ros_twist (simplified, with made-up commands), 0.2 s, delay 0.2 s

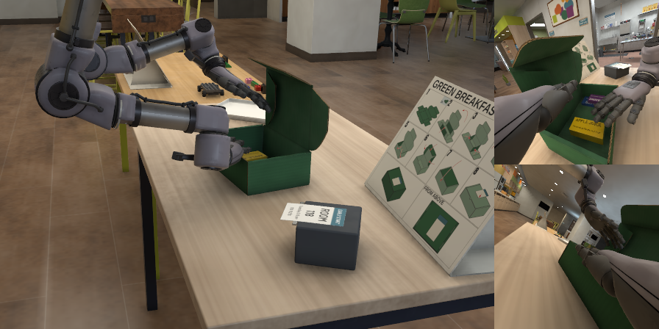R 275 -48 817, 14 45 -88, 53 71 46, 29, tips 56 104 74, 30 143 97, 5 154 102, -20 145 98, -44 120 88. L 348 77 923, -22 -39 -90, -72 69 -12, 30, tips 56 -104 74, 30 -143 97, 5 -153 102, -20 -144 95, -44 -122 85. Base. Camera -158 -1308 1345, 35 87 -35, 93 -37 1

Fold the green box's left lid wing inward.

right_twist: {linear: {x: 0.000, y: 0.000, z: 0.000}, angular: {x: 0.00, y: 0.00, z: 0.00}}
right_gripper: {position: 0.027}
right_thumb: {thumb_x: 0.000, thumb_y: 0.000, thumb_z: 0.000}
right_index: {index_x: 0.001, index_y: 0.001, index_z: -0.005}
right_middle: {middle_x: 0.000, middle_y: 0.000, middle_z: 0.000}
right_ring: {ring_x: 0.000, ring_y: 0.000, ring_z: 0.000}
right_little: {little_x: 0.000, little_y: 0.000, little_z: 0.000}
left_twist: {linear: {x: -0.044, y: 0.149, z: -0.016}, angular: {x: 0.10, y: 0.08, z: -0.32}}
left_gripper: {position: 0.030}
left_thumb: {thumb_x: 0.000, thumb_y: 0.000, thumb_z: 0.000}
left_index: {index_x: 0.000, index_y: 0.000, index_z: 0.000}
left_middle: {middle_x: 0.000, middle_y: 0.000, middle_z: 0.000}
left_ring: {ring_x: -0.001, ring_y: 0.002, ring_z: 0.006}
left_little: {little_x: 0.000, little_y: 0.000, little_z: 0.000}
cmd_vel: {linear: {x: 0.000, y: 0.000}, angular: {z: 0.00}}
